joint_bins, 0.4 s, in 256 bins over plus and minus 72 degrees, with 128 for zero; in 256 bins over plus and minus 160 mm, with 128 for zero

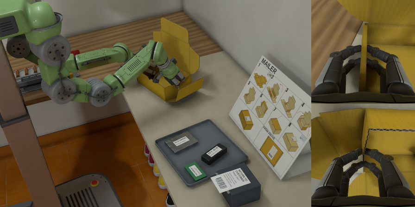R joints -12 -4 49 64 31 -98 -62, 616 -78 73, 45 12 -89, -25 97 1, 0, tips 19 -7 146, 18 7 146, -18 6 146, -18 -4 145. L joints -13 -30 63 60 -8 -60 140, 597 164 36, 72 17 -68, 22 -98 -1, 4, tips 19 12 144, 18 -9 143, -18 -9 143, -18 11 143. Torso joints 707. Base. Camera -62 -1528 1134, 29 75 -59, 90 -42 -10

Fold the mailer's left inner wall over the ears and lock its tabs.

128 132 136 120 133 114 158 9 128 122 129 128 135 130 128 135 129 128 122 129 129 129 126 126 127 131 128 0 128 125 126 128 132 124 128 133 124 128 124 124 128 128 128 128
